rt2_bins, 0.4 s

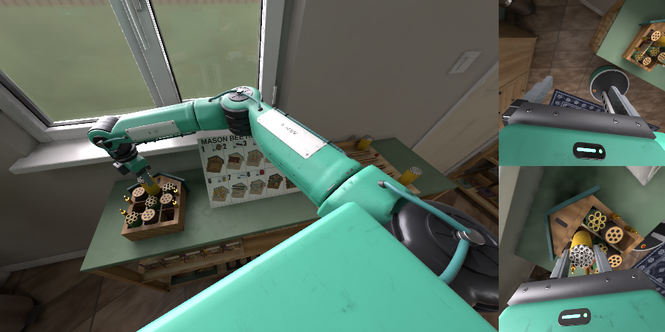R 631 122 170, 0 0 -100, -88 -48 0, 44. L 492 507 442, 0 0 -100, 0 -100 0, 110. Base. Head -28 48. Camera 125 -34 655, 59 -32 -74, -48 -88 0

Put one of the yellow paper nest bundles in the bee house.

0 127 128 126 128 128 128 163 128 128 128 128 128 128 0 128 128 128 128 128
